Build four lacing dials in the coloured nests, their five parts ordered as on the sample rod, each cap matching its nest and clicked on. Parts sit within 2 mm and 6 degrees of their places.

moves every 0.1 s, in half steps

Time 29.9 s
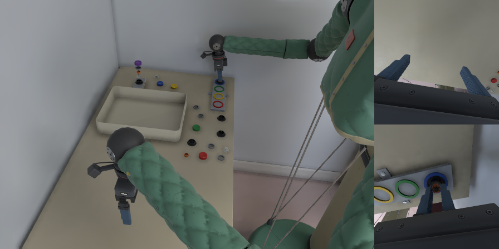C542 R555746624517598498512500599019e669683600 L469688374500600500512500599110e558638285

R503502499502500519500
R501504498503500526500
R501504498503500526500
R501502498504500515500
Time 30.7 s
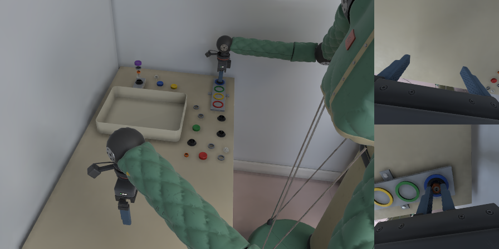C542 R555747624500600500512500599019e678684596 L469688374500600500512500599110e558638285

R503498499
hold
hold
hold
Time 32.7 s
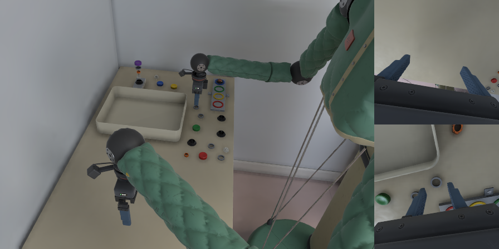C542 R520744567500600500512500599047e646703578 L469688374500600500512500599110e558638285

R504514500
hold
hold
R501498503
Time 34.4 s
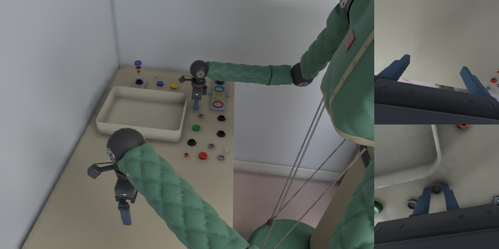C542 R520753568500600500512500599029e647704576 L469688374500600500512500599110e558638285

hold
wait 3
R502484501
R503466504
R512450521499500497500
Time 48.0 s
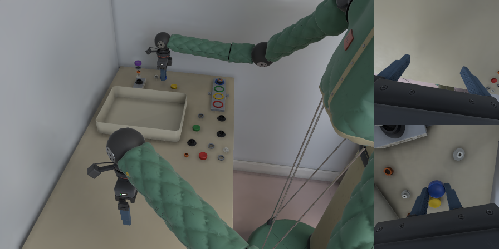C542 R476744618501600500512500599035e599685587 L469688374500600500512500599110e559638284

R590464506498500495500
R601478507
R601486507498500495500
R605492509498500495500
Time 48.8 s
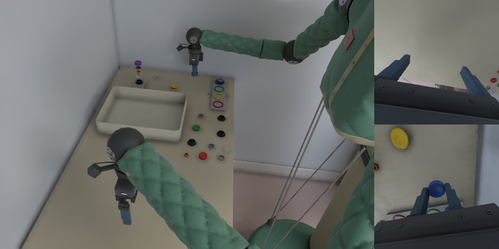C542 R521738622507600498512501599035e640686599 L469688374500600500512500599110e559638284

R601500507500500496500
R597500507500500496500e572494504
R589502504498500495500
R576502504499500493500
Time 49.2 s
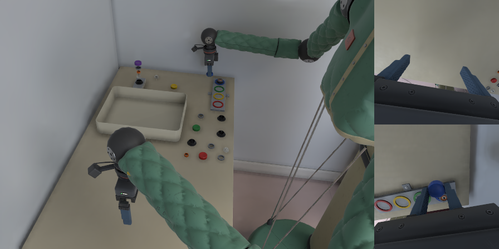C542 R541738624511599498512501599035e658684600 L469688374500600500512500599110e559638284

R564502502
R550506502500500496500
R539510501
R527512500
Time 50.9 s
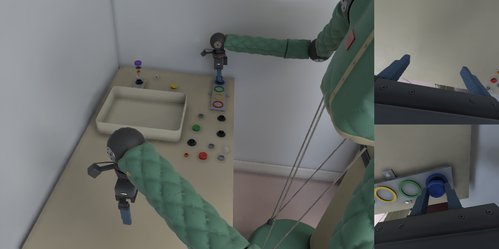C542 R553744624513599498512500599035e670683600 L469688374500600500512500599110e558638285

R507506499
R505506498
R504504497
R504500497
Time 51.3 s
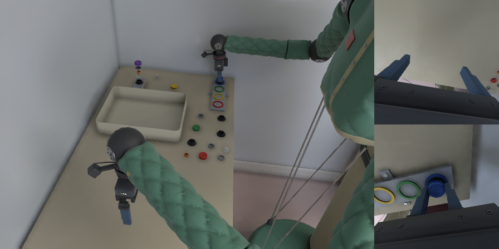C542 R554746624513599498512500599035e671683599 L469688374500600500512500599110e558638285

R505498498
R505498498
R505498498501500503500
R504498497500500509500
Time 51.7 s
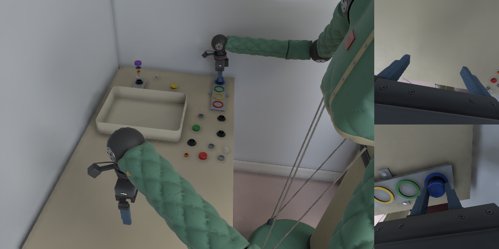C542 R555746624512599498512500599035e672683599 L469688374500600500512500599110e558638285

R503500499502500514500
R502500501504500520500
R501500498503500517500
hold
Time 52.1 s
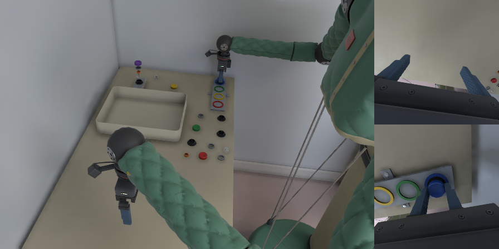C542 R555747624500600500512500599035e678684596 L469688374500600500512500599110e558638285

R500498500501500503500
hold
hold
R503496499
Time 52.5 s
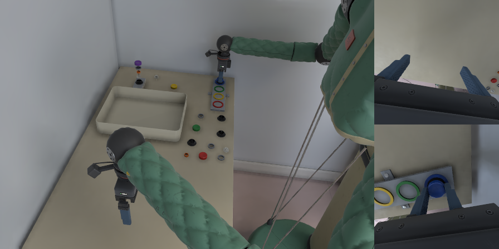C542 R555747624500600500512500599035e678684596 L469688374500600500512500599110e558638285

hold
hold
R501500498
R499506497
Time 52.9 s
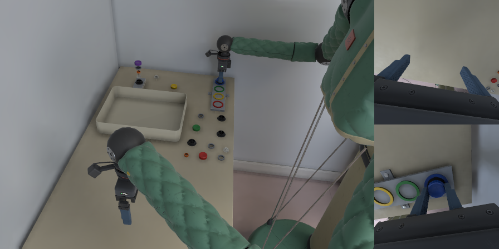C542 R555747624500600500512500599035e678684596 L469688374500600500512500599110e558638285

R501512498
R502518496
R504524497
R504526497
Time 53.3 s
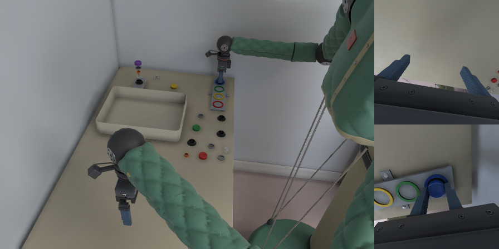C542 R555748624499600501512499599035e678685596 L469688373500600500512500599110e558638285

hold
hold
hold
R504508497
R504498497498500499510
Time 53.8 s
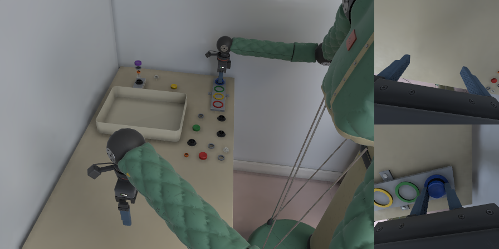C542 R555748624500600501512500599035e678685596 L469688374500600500512500599110e558638285

R504498497498500499509
hold
R504494497
R504490497
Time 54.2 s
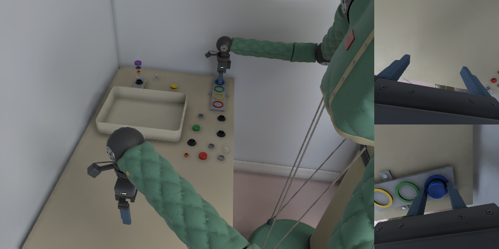C542 R555748624500600500512500599044e678685596 L469688374500600500512500599110e558638285

R501476498
R501462494
R499464466
R496476431500500500503e497518483
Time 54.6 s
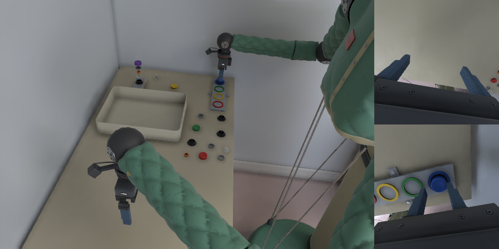C542 R555743622500600500512500599044e679684596 L469688374500600500512500599110e558638285

R495484406e495528473
R495490393
R496494391
R495494393
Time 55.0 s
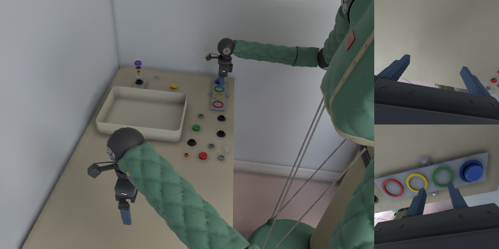C542 R553740599500600500512500599047e680689590 L469688374500600500512500599110e558638285

R494496390
R494498395
R495500393
R495500393e478538454
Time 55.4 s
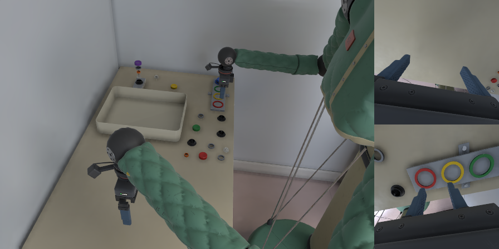C542 R552740575500600500512500599047e678695583 L469688374500600500512500599110e558638285

R496502391
R496504395
R495510411
R496516427
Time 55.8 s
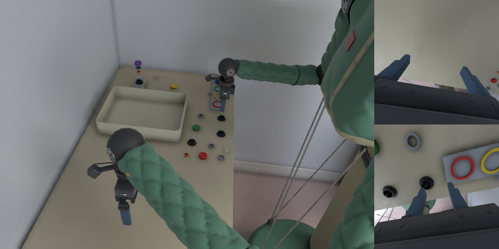C542 R551741552500600500512500599047e675703573 L469688374500600500512500599110e558638285

R499520462
R502522487
R504514502
hold
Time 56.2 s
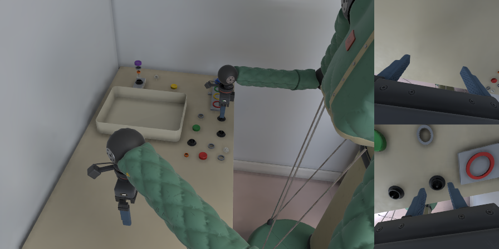C542 R551746547500600500512500599047e674704570 L469688374500600500512500599110e558638285

hold
hold
hold
R501498503
R502500505
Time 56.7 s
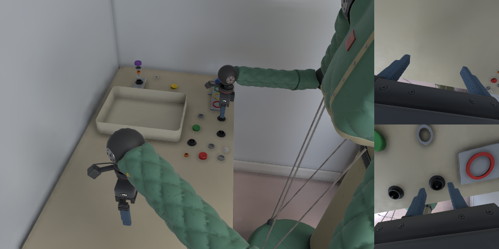C542 R550746547500600500512500599047e674704570 L469688374500600500512500599110e558638285

hold
hold
hold
R504516500
R506530501499500502500
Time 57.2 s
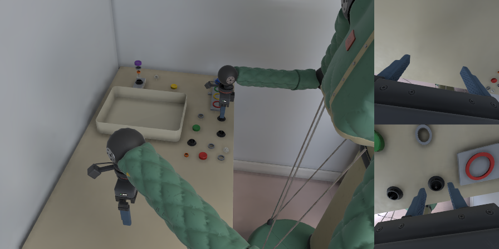C542 R551747547500600500512500599047e675704570 L469688374500600500512500599110e558638285

R504528500
R503518499
R502508501
hold
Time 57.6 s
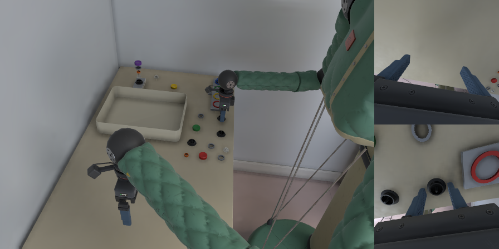C542 R551752547500600500512500599047e676704569 L469688374500600500512500599110e558638285

hold
R502498501500500500468
hold
hold
hold
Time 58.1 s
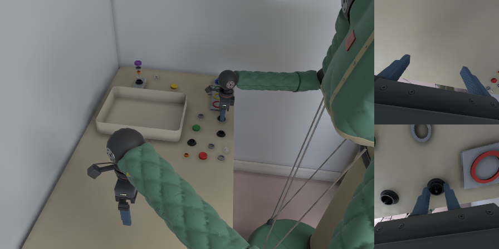C542 R551752547500600500512500599031e676704569 L469688374500600500512500599110e558638285

R501500503
hold
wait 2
R502484501
R502466505
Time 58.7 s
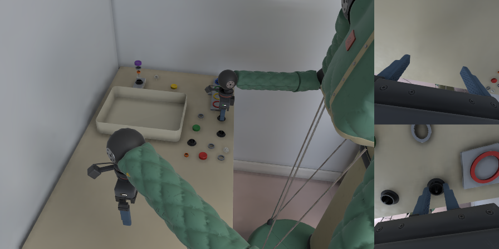C542 R551751547500600500512500599029e676704569 L469688374500600500512500599110e558638285

R502452523499500497500
R501446547
R501458576500500496500
R502472597498500495500
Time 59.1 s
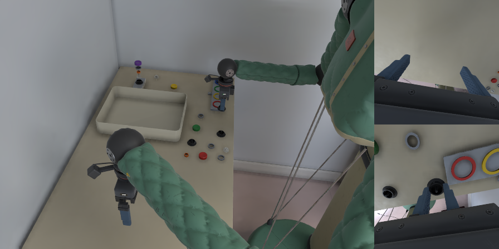C542 R551742554501600499512500599029e674701576 L469688374500600500512500599110e558638285

R501484607498500495500e484476541
R500490609501500494500
R499496606501500494500
R500498609501500494500
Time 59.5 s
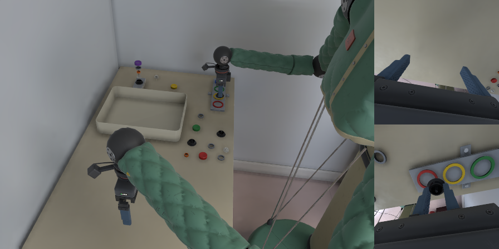C542 R550739580507600499512501599029e673695585 L469688374500600500512500599110e558638285

R499502606500500496500
R500506605500500496500
R501516589500500496500
R501522570500500496500
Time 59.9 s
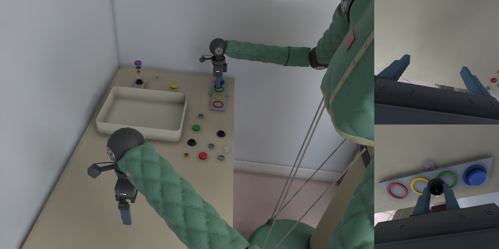C542 R549741603511599498512501599029e670689593 L469688374500600500512500599110e558638285

R508520538
R515514510
R513508497
hold
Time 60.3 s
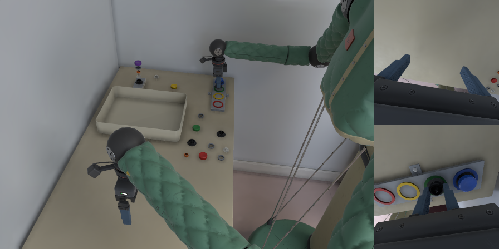C542 R551745608512599498512501599029e671688594 L469688374500600500512500599110e558638285

hold
hold
hold
hold
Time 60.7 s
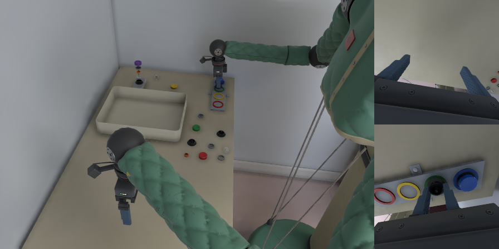C542 R551745607512599498512500599029e670688594 L469688374500600500512500599110e558638285

R502496496
hold
hold
R503498499
hold
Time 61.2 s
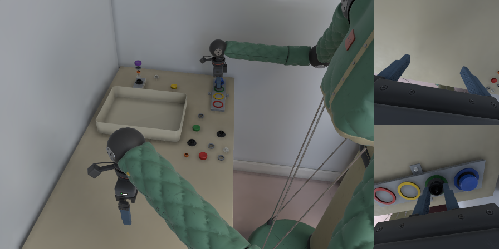C542 R551745607512599498512500599029e670688594 L469688374500600500512500599110e558638285

hold
R503500499
R507502499
R510504498
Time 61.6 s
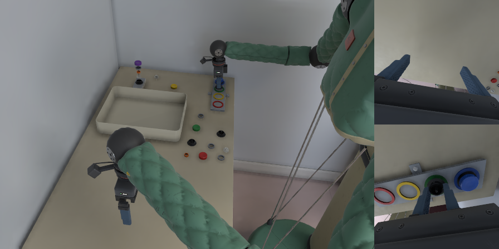C542 R552746607512599498512500599029e671688594 L469688374500600500512500599110e558638285

R511504496
R509506495
R505506498
R502504501
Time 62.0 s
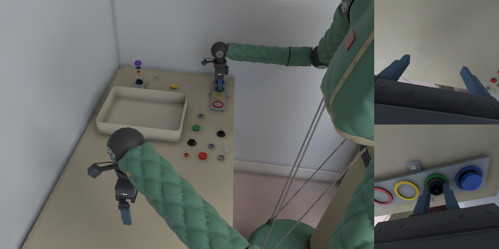C542 R553748607512599498512500599029e672688593 L469688374500600500512500599110e558638285

R500502500
R498500499
R498498499
R498498499
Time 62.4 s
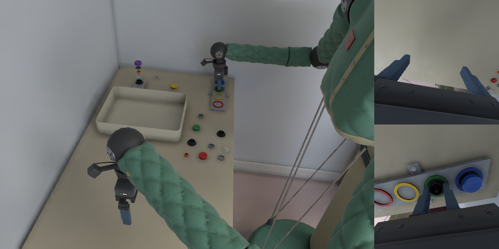C542 R552748607512599498512500599029e672689593 L469688374500600500512500599110e558638285

R500500500502500505500e498510490
R503500499503500513500
R503502499501500516500
R504504500502500514500
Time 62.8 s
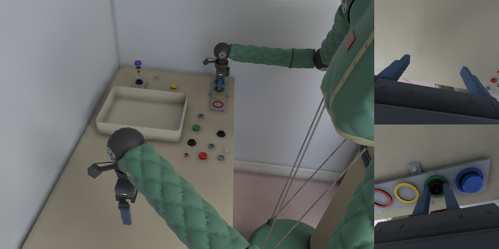C542 R552749607503600499512500599029e676690591 L469688374500600500512500599110e558638285

R503502499502500510500
R503500499
hold
hold
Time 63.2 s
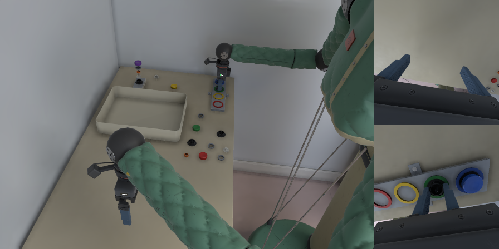C542 R552749607500600500512500599029e678690590 L469688374500600500512500599110e558638285

R503500499500500500510
hold
hold
hold
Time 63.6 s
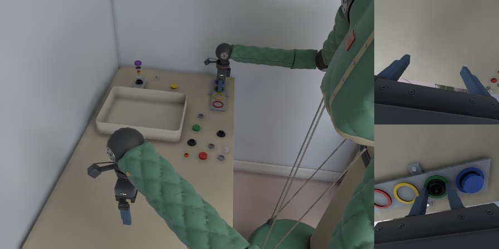C542 R553749607500600500512500599039e678690590 L469688374500600500512500599110e558638285

R502494501
R502474501
R498454499
R471456495
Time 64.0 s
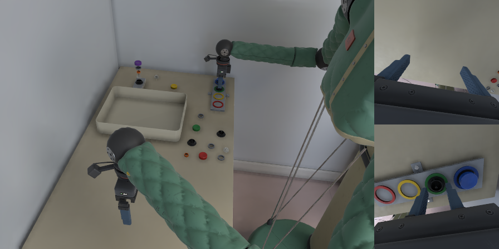C542 R552743607500600500512500599039e678689591 L469688374500600500512500599110e558638285

R438470490500500500489
R413484486
R401490485
R394492484
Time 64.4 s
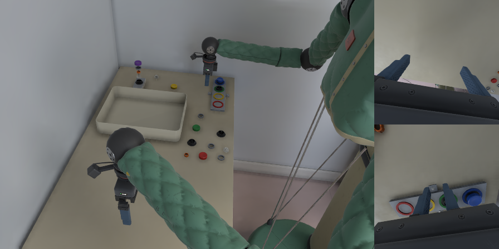C542 R534741604501600500512500599028e660692592 L469688374500600500512500599110e558638285

R397494483
R397494483
R398494486e384512477
R394496484
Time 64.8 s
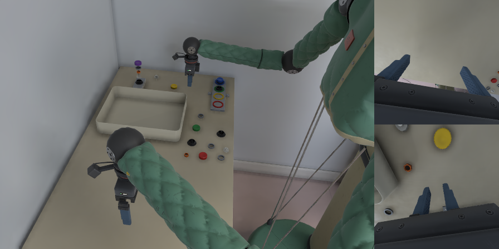C542 R509740600501600500512500599028e637694589 L469688374500600500512500599110e558638284

R393500481
R394500484
R398502486
R410508487
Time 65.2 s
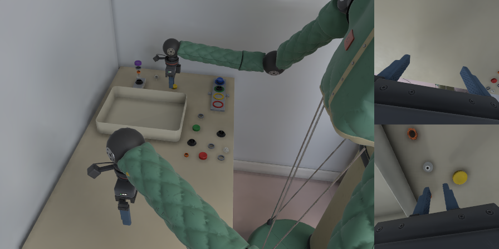C542 R485742596501600500512500599028e613694583 L469688374500600500512500599110e559638284

R431514491
R461518494
R490518497
R504512500
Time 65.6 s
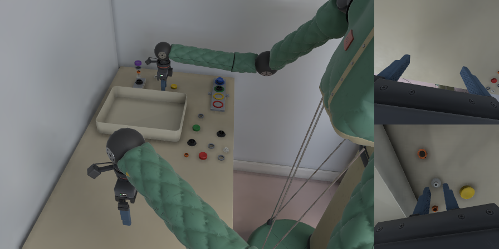C542 R478746595501600500512500599028e604693580 L469688374500600500512500599110e559638284

hold
hold
hold
hold
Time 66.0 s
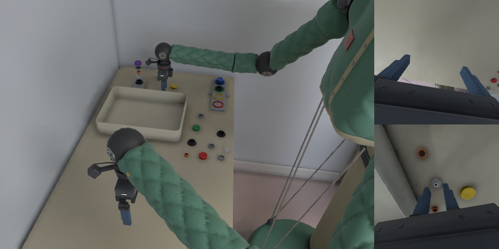C542 R478746595500600500512500599028e604693580 L469688374500600500512500599110e559638284

hold
R502498501
hold
hold
R504510502499500502500
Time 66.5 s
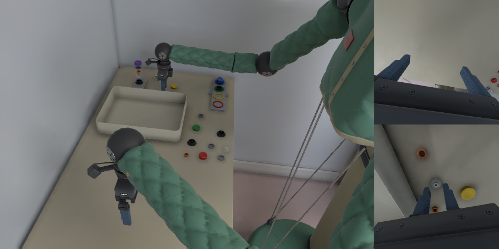C542 R478746595500600500512500599028e604693580 L469688374500600500512500599110e559638284

R503520499
R503522499
R502514501
R502506501
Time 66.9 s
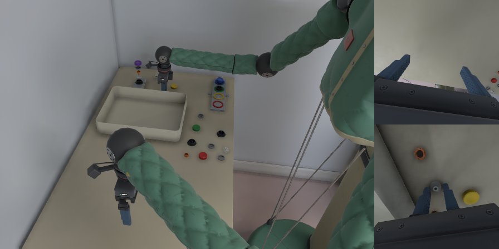C542 R478751595500600500512500599028e604694579 L469688374500600500512500599110e559638284

hold
hold
R503498499500500500472
hold
hold
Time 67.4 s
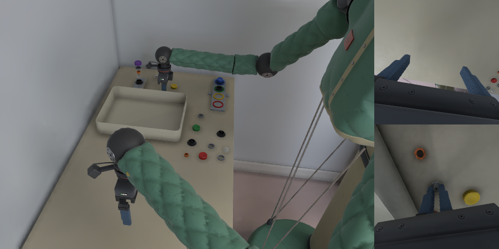C542 R478751594500600500512500599011e604694578 L469688374500600500512500599110e559638284

R502498501
hold
hold
R502482501
R506466501
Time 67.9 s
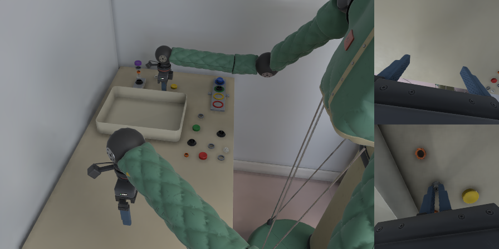C542 R478750595500600500512500599010e604694579 L469688374500600500512500599110e559638284

R524448505
R547440508
R576448513
R600466514
